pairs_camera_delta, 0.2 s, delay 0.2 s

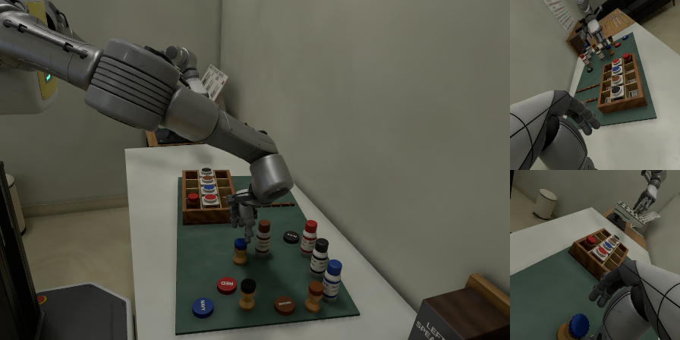R -33 155 896, -7 90 44, -35 -43 83, 51, tips 13 17 134, 26 84 135, 7 84 135, -11 43 71. L -240 -219 1411, -8 90 43, -63 -38 68, 60, tips 12 -13 134, 26 -89 136, 7 -89 135, -11 -44 71. Base. Camera 636, 7 -90 -43

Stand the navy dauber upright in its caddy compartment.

R: position x=+2 y=+11 z=+0 rotation rx=-0.3 ry=-0.2 rz=-0.2 grip=-1 thumb thumb_x=+0 thumb_y=+0 thumb_z=+0 ring ring_x=+0 ring_y=+0 ring_z=+0 | L: position x=+0 y=+0 z=+0 rotation rx=-0.1 ry=+0.0 rz=+0.0 grip=+1 thumb thumb_x=+0 thumb_y=+0 thumb_z=+0 index index_x=+0 index_y=+0 index_z=+0 middle middle_x=+0 middle_y=+0 middle_z=+0 ring ring_x=+0 ring_y=+0 ring_z=+0 | base forward=+0 left=+0 turn_left=+0.0
